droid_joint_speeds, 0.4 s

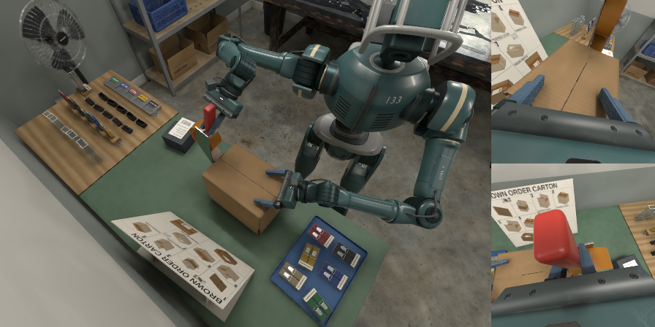R joints 121 88 -92 129 -111 90 44, 423 -408 1244, 67 -26 -70, -18 -97 18, 22. L joints 61 11 -70 91 -102 39 -18, 453 -193 1087, 11 -91 -41, -99 -12 0, 105. Torso joints 482. Base. Camera 791 -52 1830, -45 -27 -85, -48 88 -3

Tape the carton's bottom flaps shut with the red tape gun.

[0.02, -0.47, 0.04, 0.02, -0.12, 0.43, 0.14, 0.98, 0.00, 0.00, 0.00, 0.00, 0.00, 0.00, 0.00, 0.05, 0.000, 0.000, 0.000, 0.000]
